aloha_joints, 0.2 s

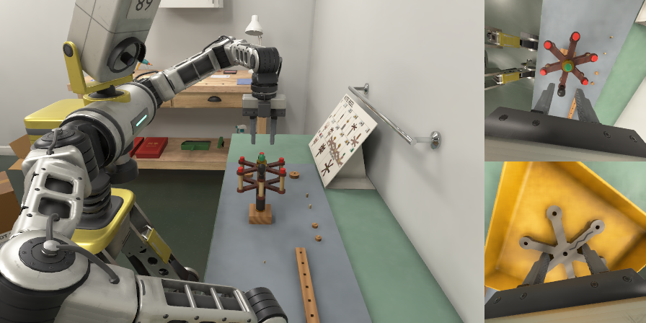R joints 93 70 -123 95 -92 59 -108, 399 -411 778, 0 0 -100, -73 -68 0, 62. L joints 115 29 -97 100 113 -91 -20, 411 86 1059, 0 0 -100, 100 0 0, 40. Torso joints 387. Base. Camera 383 -717 1386, -3 90 -44, 100 3 0
[2.013, 0.507, -1.700, 1.749, 1.965, -1.593, -0.351, 0.36, 1.620, 1.228, -2.154, 1.661, -1.611, 1.036, -1.877, 0.57, 0.387, 0.000, 0.000, 0.000]

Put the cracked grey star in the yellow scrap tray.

[2.013, 0.508, -1.700, 1.749, 1.965, -1.593, -0.351, 0.36, 1.619, 1.228, -2.154, 1.661, -1.611, 1.035, -1.877, 0.78, 0.387, 0.000, 0.000, 0.000]
